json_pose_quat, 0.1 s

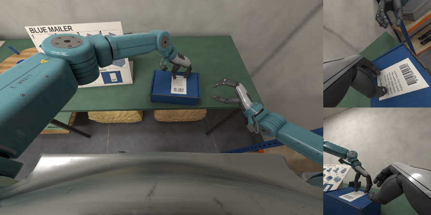R 413 -229 950, 42 78 -46, 75 -1 67, 28, tips 15 26 125, 21 68 125, 4 68 125. L 544 -94 898, 0 1 -100, -22 97 1, 37, tips 15 -21 125, 21 -72 125, 4 -73 125. Base. Head 0 63. Camera 122 0 1368, 45 0 -89, 0 -100 0
{"right": {"position": [0.413, -0.229, 0.950], "rotation": [0.058, -0.489, -0.701, -0.515], "gripper": 0.028, "thumb": [0.015, 0.026, 0.125], "index": [0.021, 0.068, 0.125], "middle": [0.004, 0.068, 0.125]}, "left": {"position": [0.544, -0.094, 0.898], "rotation": [0.001, -0.112, 0.994, 0.003], "gripper": 0.037, "thumb": [0.015, -0.021, 0.125], "index": [0.021, -0.072, 0.125], "middle": [0.004, -0.073, 0.125]}, "base": [0.000, 0.000, 0.000], "head": [0.001, 1.100]}

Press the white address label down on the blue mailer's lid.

{"right": {"position": [0.407, -0.256, 0.962], "rotation": [0.059, -0.489, -0.701, -0.516], "gripper": 0.058, "thumb": [0.015, 0.008, 0.125], "index": [0.021, 0.086, 0.125], "middle": [0.004, 0.086, 0.125]}, "left": {"position": [0.544, -0.092, 0.893], "rotation": [-0.002, -0.109, 0.994, 0.020], "gripper": 0.040, "thumb": [0.013, -0.018, 0.125], "index": [0.021, -0.073, 0.125]}, "head": [0.000, 1.099]}
